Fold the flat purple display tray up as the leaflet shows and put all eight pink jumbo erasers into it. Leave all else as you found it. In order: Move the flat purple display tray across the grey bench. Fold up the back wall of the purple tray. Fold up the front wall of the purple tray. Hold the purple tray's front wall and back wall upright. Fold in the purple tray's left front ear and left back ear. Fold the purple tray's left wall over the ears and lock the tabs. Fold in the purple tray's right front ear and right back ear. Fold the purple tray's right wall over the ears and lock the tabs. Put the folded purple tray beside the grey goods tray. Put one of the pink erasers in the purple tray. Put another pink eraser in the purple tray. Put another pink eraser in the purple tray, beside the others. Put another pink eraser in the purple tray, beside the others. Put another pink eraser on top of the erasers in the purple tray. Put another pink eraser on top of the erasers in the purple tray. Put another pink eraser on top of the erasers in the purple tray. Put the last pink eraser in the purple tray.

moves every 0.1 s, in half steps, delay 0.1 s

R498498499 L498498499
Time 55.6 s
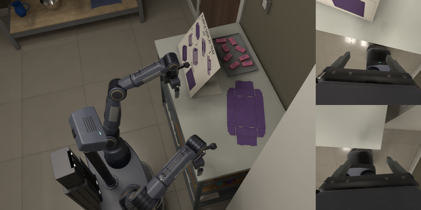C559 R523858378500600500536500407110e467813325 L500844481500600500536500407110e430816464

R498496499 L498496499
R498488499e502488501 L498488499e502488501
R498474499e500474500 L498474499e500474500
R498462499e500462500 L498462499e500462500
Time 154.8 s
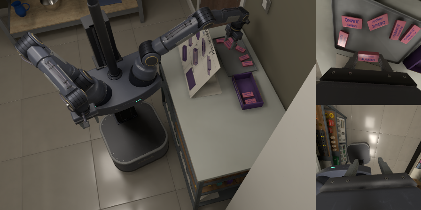C559 R402817416500600500409500458060e350736471 L591864568483598490550500413060e543772534

L515498426498462500500
L516496424498462500500
L515498426500464500500
L517498426500462500500
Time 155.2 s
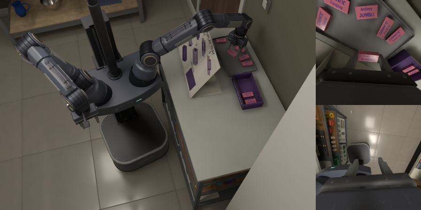C559 R402817416500600500409500458060e350736471 L595864552486598485572500430060e542769527

L517498428500462500500
L517496426498462500500
L515496428498464498500
L515498426500462498500
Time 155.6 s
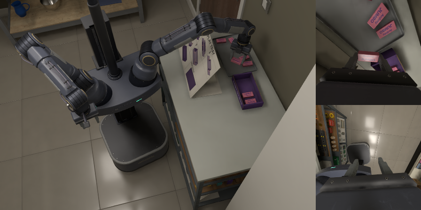C559 R402817416500600500409500458060e350736471 L599864536490598481588500453060e541767521

L517498426500462500500
L517498426500462500500
L517496428498462500500
L517496428498462500500
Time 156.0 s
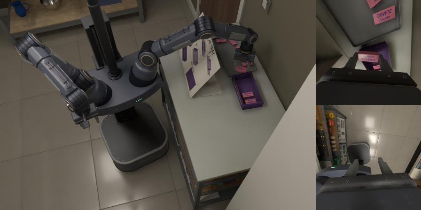C559 R402817416500600500409500458060e350736471 L603864520496598480598500479060e540766513

L517498428500464500500
L517502428500464498500
L513518439500468498500
L508540453498474500500
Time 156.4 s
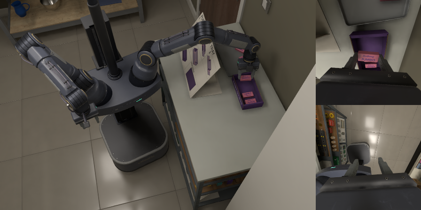C559 R402817416500600500409500458060e350736471 L607865506501598479600499503060e540767507

L507560473
L501566492500496500500
L498558502
L498540502500500498510
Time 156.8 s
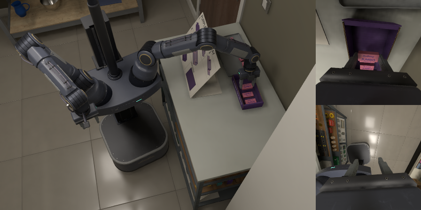C559 R402817416500600500409500458060e350736471 L608878499503598479599500515060e544775502

L498518502
L496504501500500500500
hold
hold
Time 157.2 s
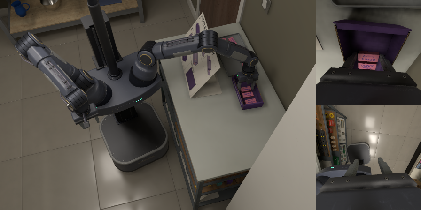C559 R402817416500600500409500458060e350736471 L608882500504598479599500515070e545777502

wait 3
L498496502
hold
hold
L498498502
hold
L498494502
L498470502
L497444504
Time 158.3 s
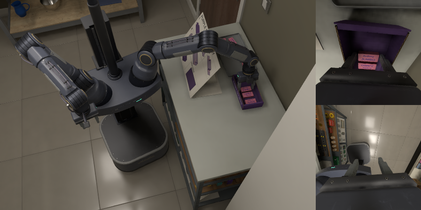C559 R402817416500600500409500458060e350736471 L608881500503598479599500515070e544775503

L493424519
L487420540502502500500
L479444573504502501500
L472478597506502501500
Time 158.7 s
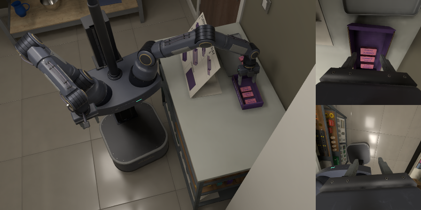C559 R402817416500600500409500458060e350736471 L607866506504598480599499514070e539766507

L470496610508502501500
L470496610508504501500
L470496608506504501500
L468496612506504501500
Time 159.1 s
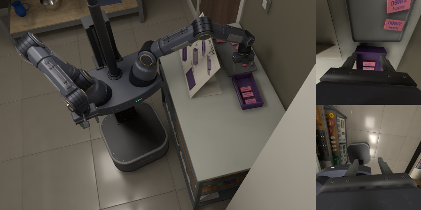C559 R402817416500600500409500458060e350736471 L601865528503599485599499512070e538763515

L468496612508504501500
L470496612508504501500
L470496608508502501500
L468496612508502499500
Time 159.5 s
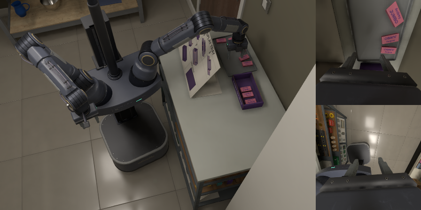C559 R402817416500600500409500458060e350736471 L595865552501599490600500510070e539764524

L468496610506504499500
L470496612506504501500
L470496608508502501500
L468498610508502501500
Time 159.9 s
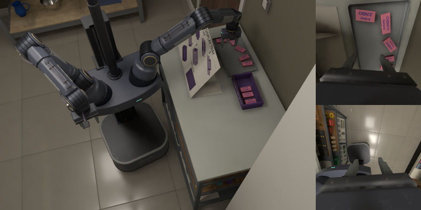C559 R402817416500600500409500458060e350736471 L589864576501600495600500507070e540766533

L472506601506504499500
L476516589506504499500
L485528552
L493532519502500500500
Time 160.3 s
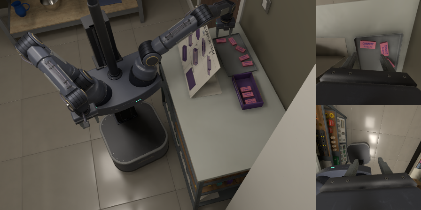C559 R402817417500600500409500458060e350736471 L583867596501600499600500505070e541772542

L498522500
L498508498
hold
L498498500
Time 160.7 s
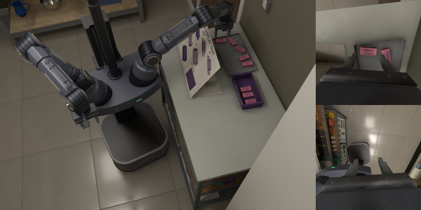C559 R402817417500600500409500458060e350736471 L583871597500600500600500505070e542774542

hold
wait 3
L498498498
hold
hold
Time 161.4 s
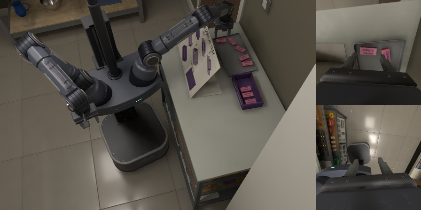C559 R402817417500600500409500458060e350736471 L583871597500600500600500505070e542774542

hold
L500514500500498500497
L500530500502498500500
L500540500502498500500
L500538500
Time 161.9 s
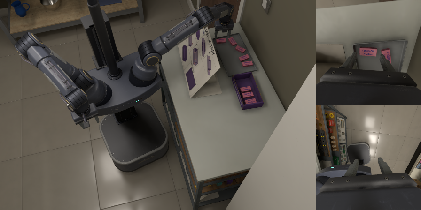C559 R402817417500600500409500458060e350736471 L584875597500600500600500506068e544777542

L500532502
L498526502e510520500
L498514500
L498506498
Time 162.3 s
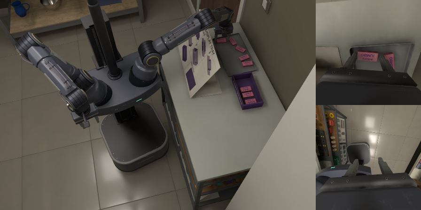C559 R402817417500600500409500458060e350735471 L584882597500600500600500507067e546781543

L498502500
hold
hold
L498498500500500500482
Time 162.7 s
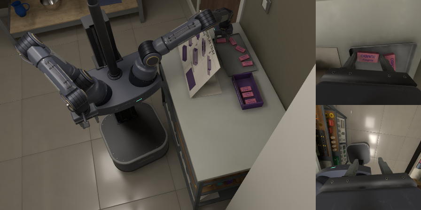C559 R402817417500600500409500458060e350735471 L584883597500600500600500507067e546781543

hold
hold
hold
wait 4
L498472500
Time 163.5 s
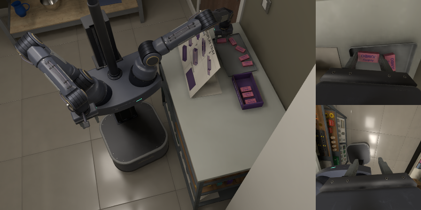C559 R402817417500600500409500458060e350735471 L584883597500600500600500507060e546781543

L500444498
L502418488
L505412470
L513436439498498500500
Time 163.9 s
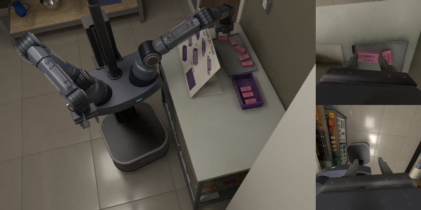C559 R402817417500600500409500458060e350735471 L584870595500600500600500507060e542772539

L522470412
L527492397500496500500
L527496393
L525496395500496500500
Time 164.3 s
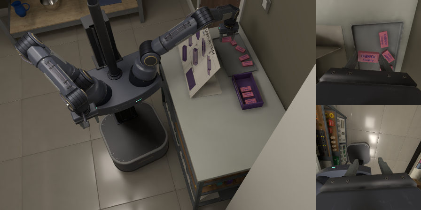C559 R402817416500600500409500458060e350735471 L589864577500600500600500509060e540766528

L527496393
L527498393500498500500
L527498395498498500500
L525498395498496500500
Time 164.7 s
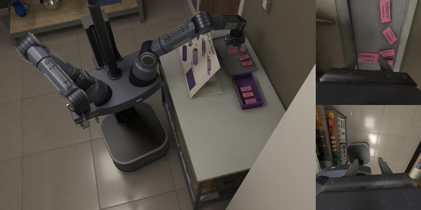C559 R402817416500600500409500458060e350735471 L595864554500600500599500511060e539764517

L525498397
L527498393500498500500
L527498397500496500500
L527498395
